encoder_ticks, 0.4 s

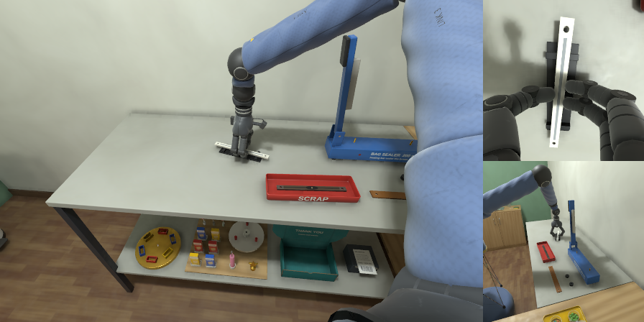R joints -57 142 37 102 -54 19 13, 782 -350 18, 0 0 -100, -70 71 0, 12, tips 0 -24 159, 15 11 160, -15 10 160. Torso joints 565. Camera 133 -42 589, 69 -32 -65, -42 -91 0
1404,3667,2464,3208,1429,2262,2198,12,0,-24,159,15,11,160,-15,10,160,565

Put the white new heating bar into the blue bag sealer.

1412,3666,2464,3209,1424,2268,2197,0,0,-20,158,15,8,159,-15,6,158,565
